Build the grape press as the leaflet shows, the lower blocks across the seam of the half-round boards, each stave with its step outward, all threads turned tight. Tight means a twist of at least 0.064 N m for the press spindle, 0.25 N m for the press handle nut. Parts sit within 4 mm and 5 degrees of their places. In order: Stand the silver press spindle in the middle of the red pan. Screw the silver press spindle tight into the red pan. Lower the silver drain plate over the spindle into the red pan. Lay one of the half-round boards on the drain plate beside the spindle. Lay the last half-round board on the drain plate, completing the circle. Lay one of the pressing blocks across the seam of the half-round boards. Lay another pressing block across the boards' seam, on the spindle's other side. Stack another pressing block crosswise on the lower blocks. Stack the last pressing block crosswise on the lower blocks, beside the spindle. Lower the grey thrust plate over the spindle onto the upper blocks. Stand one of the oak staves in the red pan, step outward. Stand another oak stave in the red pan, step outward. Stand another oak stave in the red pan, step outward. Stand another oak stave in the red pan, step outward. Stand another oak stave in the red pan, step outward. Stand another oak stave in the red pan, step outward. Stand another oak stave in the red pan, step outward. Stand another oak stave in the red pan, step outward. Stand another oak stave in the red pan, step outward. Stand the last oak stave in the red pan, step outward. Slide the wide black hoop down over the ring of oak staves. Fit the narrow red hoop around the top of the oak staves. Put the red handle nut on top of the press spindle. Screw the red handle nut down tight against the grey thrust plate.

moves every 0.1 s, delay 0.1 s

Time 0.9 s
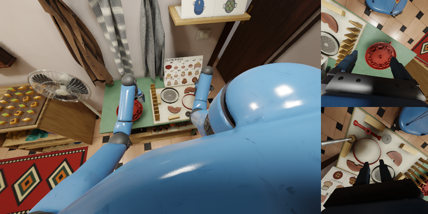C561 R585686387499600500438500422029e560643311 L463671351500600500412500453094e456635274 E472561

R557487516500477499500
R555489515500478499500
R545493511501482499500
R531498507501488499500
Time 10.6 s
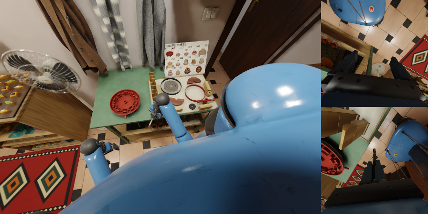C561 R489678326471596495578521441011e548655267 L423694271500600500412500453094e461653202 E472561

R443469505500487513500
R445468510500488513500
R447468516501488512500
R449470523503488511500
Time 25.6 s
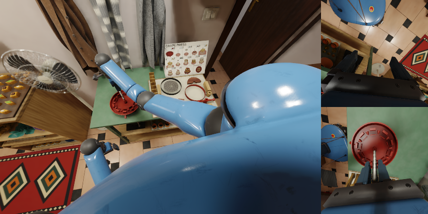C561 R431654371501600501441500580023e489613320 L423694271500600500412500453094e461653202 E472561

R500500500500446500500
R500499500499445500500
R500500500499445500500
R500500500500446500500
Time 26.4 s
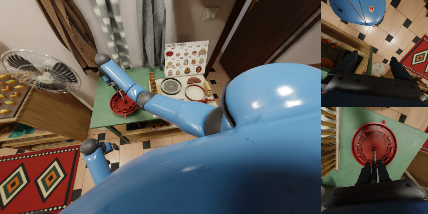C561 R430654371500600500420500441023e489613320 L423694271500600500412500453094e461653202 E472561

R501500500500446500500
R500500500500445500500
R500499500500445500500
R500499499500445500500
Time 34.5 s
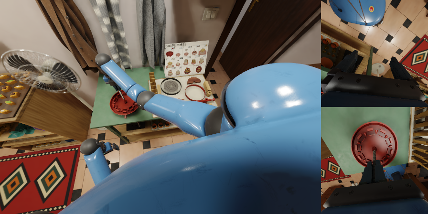C561 R431654371500600499600500509011e489613320 L423694271500600500412500453094e461653202 E472561

R500500500500547500500
R500500500500552500500
R500500500500554500500
R500500500500555500500
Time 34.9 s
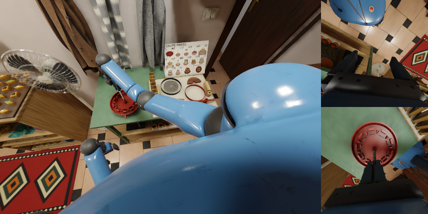C561 R430655371500600499584500446011e489613320 L423694271500600500412500453094e461653203 E472561

R501500500500555500500
R501500500500555500500
R501500499500555499500
R501500499500555500500
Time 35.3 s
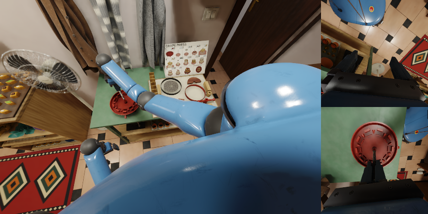C561 R431655371499600500515500401011e490613320 L423694271500600500412500453094e461653202 E472561

R501500499500554500500
R501500499500554500500
R501500499500555500500
R501500499500555500500
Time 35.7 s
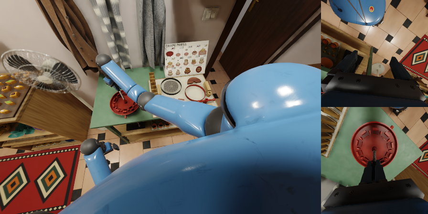C561 R431655371499600501437500423011e490614319 L423694271500600500412500453094e461653202 E472561

R501500499499554500500
R500500499499554500500
R500500499500555500500
R500500499500555500500
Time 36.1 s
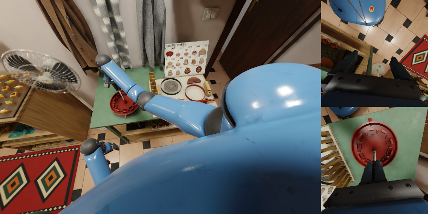C561 R431655371500600501400500496011e490613319 L423694271500600500412500453094e461653202 E472561

R500500499500554500500
R500500499500554500500
R500500499500555500500
R500500499500555500500
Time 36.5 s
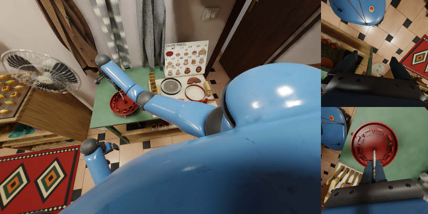C561 R431655371501600501430500571011e489613319 L423694271500600500412500453094e461653202 E472561

R500500499500555500500
R500500499500553500500
R500500499500549500500
R500500499500543500512
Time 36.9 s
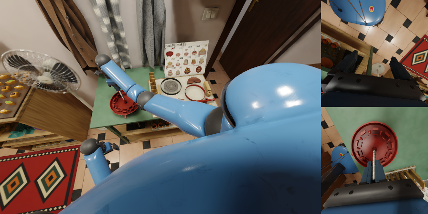C561 R431655371501600500506500600011e489613320 L423694271500600500412500453094e461653202 E472561

R500500499500526500500
hold
R500499500500501500500
hold
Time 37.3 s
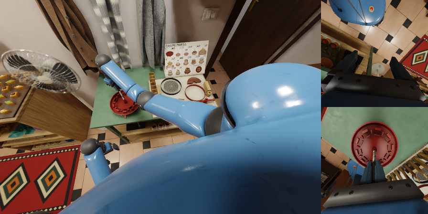C561 R431655371501600500545500589012e489613320 L423694271500600500412500453094e461653202 E472561

R500499500
R500500500
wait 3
R500500500500482500500
R500500500500462500500
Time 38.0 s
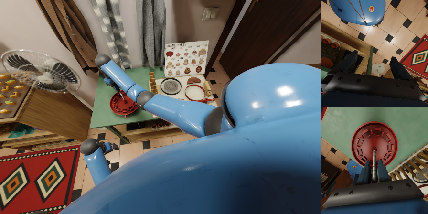C561 R431655371501600500545500589023e489613320 L423694271500600500412500453094e461653202 E472561

R500499500500452500500
R500499500500448500500
R500500499500446500500
R500500499500446500500
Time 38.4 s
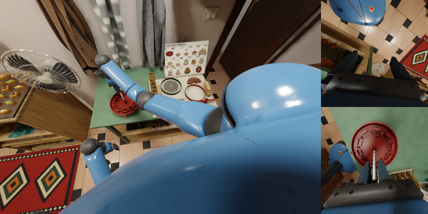C561 R431655371501600500479500598023e489613320 L423694271500600500412500453094e461653202 E472561

R500500500500446500500
R500499500500445500500
R501499500499445500500
R501500500499446500500
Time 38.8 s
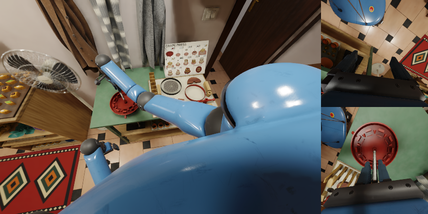C561 R430655371501600501419500559023e489613319 L423694271500600500412500453094e461653202 E472561

R500500500500446500500
R500500500500446500500
R500500500500445500500
R500499500500445500500
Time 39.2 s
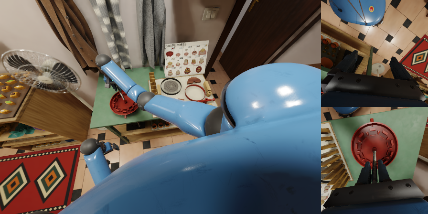C561 R431655371500600501405500469023e489614319 L423694271500600500412500453094e461653202 E472561

R500499500500445500500
R500500500500446500500
R500500500500446500500
R500500500500446500500
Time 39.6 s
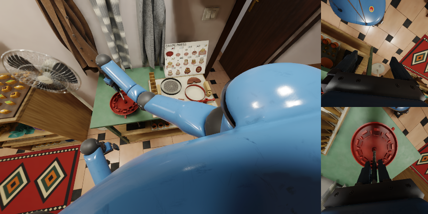C561 R431655371500600500459500409023e490614320 L423694271500600500412500453094e461653202 E472561

R500499500500446500500
R500499499500445500500
R500500499500445500500
R500500500500446500500
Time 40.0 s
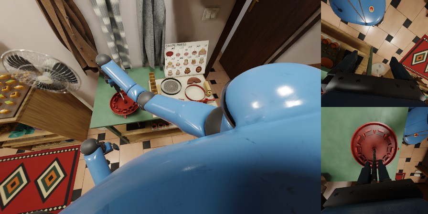C561 R430655371500600500531500405023e490613320 L423694271500600500412500453094e461653202 E472561

R500499500500446500500
R501499500500446500500
R501500500500450500500
R500500500500458500477
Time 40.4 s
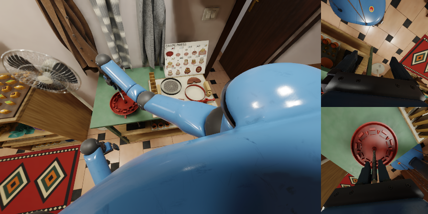C561 R431655371500600500595500469023e489613320 L423694271500600500412500453094e461653202 E472561

R500500500500475500500
hold
R500500500500499500500
hold
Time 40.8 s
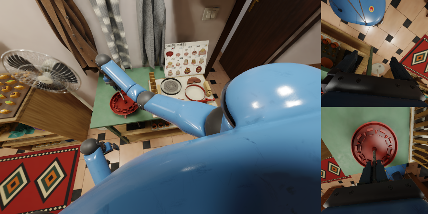C561 R431655371501600500600499509011e489613320 L423694271500600500412500453094e461653202 E472561

hold
R500500500500503500500
R500500500500519500500
R500500500500536500500
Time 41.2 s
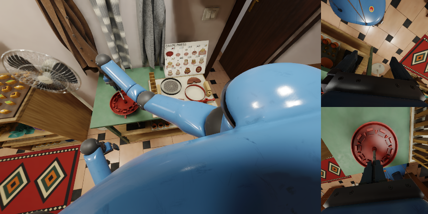C561 R430655371500600500600500509011e489613320 L423694271500600500412500453094e461653203 E472561

R500500500500547500500
R500500500500552500500
R500500500500554500500
R500500500500554500500
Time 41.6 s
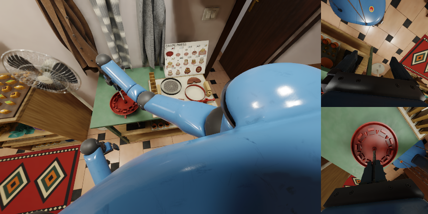C561 R430655371500600500583500444011e490613320 L423694271500600500412500453094e461653202 E472561

R500500500500554500500
R501500499500555500500
R501500499500554500500
R501500499500554500500
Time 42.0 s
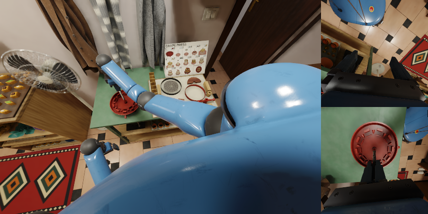C561 R430655371499600500514500401011e490614319 L423694271500600500412500453094e461653202 E472561

R501500499500555500500
R501500499500555500500
R500500499500554500500
R500500499500554500500
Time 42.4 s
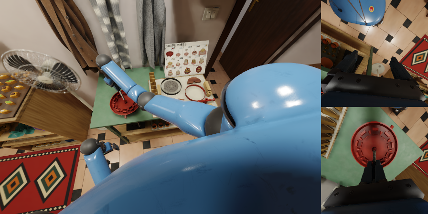C561 R431655371500600501436500423011e490614319 L423694271500600500412500453094e461653202 E472561

R501500499500555500500
R501500499500555500500
R500500499500554500500
R500500499500554500500
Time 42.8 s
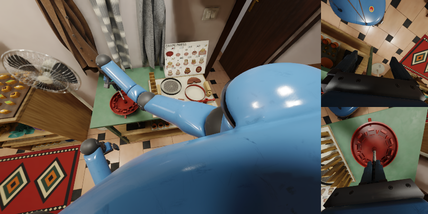C561 R431655371500600501401500486011e490614319 L423694271500600500412500453094e461653202 E472561

R500500499500554500500
R500500499500555500500
R500500499500555500500
R500500499500555500500
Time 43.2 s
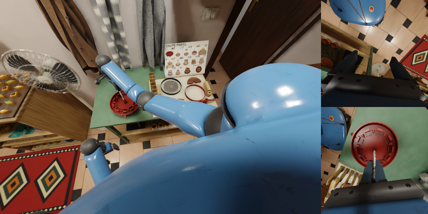C561 R431656371501600501423500564011e489613319 L423694271500600500412500453094e461653202 E472561

R501500499500555500500
R501500500500554500500
R501500499500550500500
R501500499500544500500
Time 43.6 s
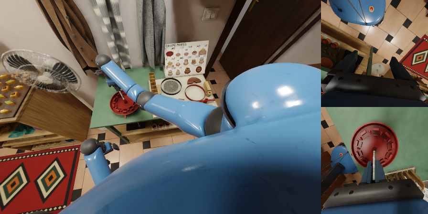C561 R431656371501600500505500600011e489613320 L423694271500600500412500453094e461653202 E472561

R500500499500526500500
R500500499500509500500
hold
hold
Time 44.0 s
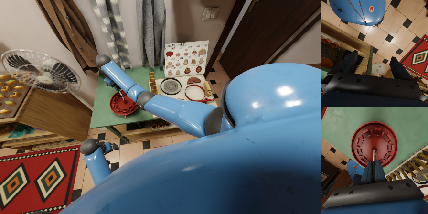C561 R431656371501600500545500589011e489613319 L423694271500600500412500453094e461653202 E472561

R500500500500501500519
hold
hold
hold
hold
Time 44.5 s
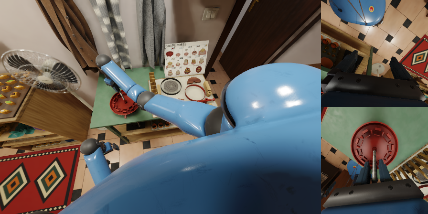C561 R431656371501600500545500589030e489613320 L423694271500600500412500453094e461653203 E472561

hold
R505500497 L499496505501501500500
R514499493 L496489515503502501500
R520501490501494501500 L493479527506503503500
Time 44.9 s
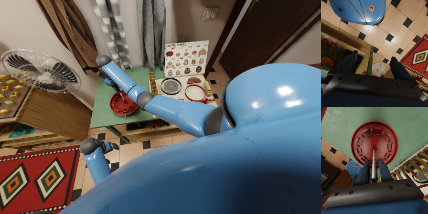C561 R432656370501600500546500589030e490614319 L422692272500600501411501454094e461653203 E472561

R523504490502483503500 L490470539508504504500
R524506491505472504500 L487464548510505505500
R524507491509461505500 L486461552511506506500
R526507489511455504500 L487461551511506506500
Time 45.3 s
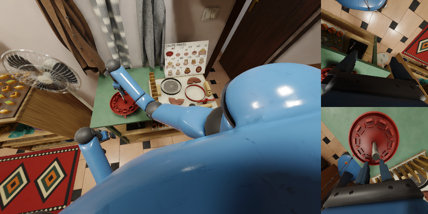C561 R442657366494600506515495599030e499627314 L417679291494599515408500460094e454655215 E472561

R528506487511454503500 L487462548511505506500
R529504487511454502500 L489468540509504505500
R527503488511454501500 L493477528506503503500
R527504488512455498500 L496486516504502502500
